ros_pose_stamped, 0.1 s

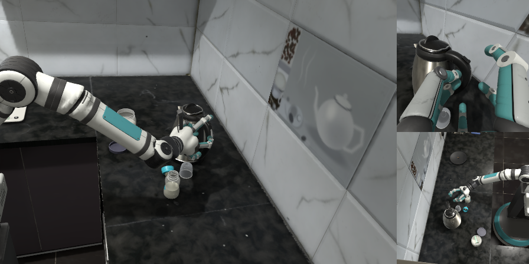R 144 -749 197, 65 -73 -21, -67 -42 -62, 78, tips 0 -19 146, 73 -24 147, 26 35 147, -47 64 146, -12 -4 147. Camera -779 -377 854, 78 -31 -55, -29 -95 12
pose: {position: {x: 0.1439, y: -0.7492, z: 0.1970}, orientation: {x: 0.560, y: -0.538, z: 0.628, w: 0.052}}
gripper: {position: 0.0782}
thumb: {thumb_x: 0.0000, thumb_y: -0.0185, thumb_z: 0.1463}
index: {index_x: 0.0727, index_y: -0.0236, index_z: 0.1468}
middle: {middle_x: 0.0255, middle_y: 0.0348, middle_z: 0.1466}
ring: {ring_x: -0.0472, ring_y: 0.0641, ring_z: 0.1465}
little: {little_x: -0.0116, little_y: -0.0036, little_z: 0.1466}

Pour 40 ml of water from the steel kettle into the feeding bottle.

pose: {position: {x: 0.1442, y: -0.7494, z: 0.1790}, orientation: {x: 0.560, y: -0.538, z: 0.628, w: 0.052}}
gripper: {position: 0.0785}
thumb: {thumb_x: 0.0000, thumb_y: -0.0186, thumb_z: 0.1463}
index: {index_x: 0.0723, index_y: -0.0235, index_z: 0.1469}
middle: {middle_x: 0.0257, middle_y: 0.0349, middle_z: 0.1465}
ring: {ring_x: -0.0473, ring_y: 0.0640, ring_z: 0.1464}
little: {little_x: -0.0114, little_y: -0.0034, little_z: 0.1464}
